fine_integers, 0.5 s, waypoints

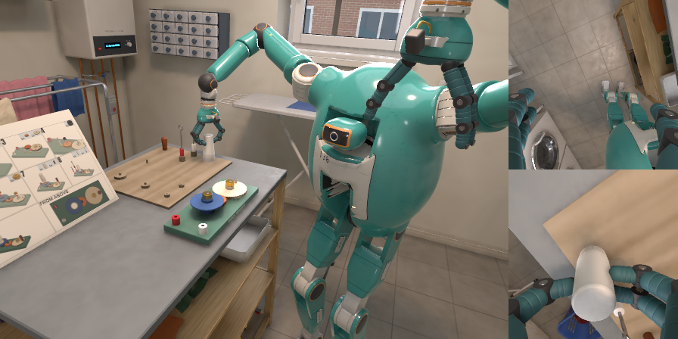R 231 -534 78, 0 0 -100, 100 -8 0, 32, tips 0 -25 130, 12 24 131, -12 23 131. L 395 279 405, 0 0 -100, 0 -100 0, 126, tips 0 75 145, 12 -74 147, -12 -74 147. Base. Camera 899 482 540, -61 -67 -42, -76 65 5
23064,-53450,7805,23107,21250,53,3154,0,-2542,12964,1151,2351,13100,-1152,2292,13095,39510,27912,40456,31385,7,32,12610,0,7514,14544,1151,-7407,14654,-1151,-7407,14654,0,0,0

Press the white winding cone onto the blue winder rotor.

23390,-53071,11305,23108,21251,49,1752,0,-945,12219,1151,881,12474,-1152,920,12481,39586,27832,40475,31384,6,31,12610,0,7514,14545,1151,-7407,14654,-1152,-7407,14654,17,5,2
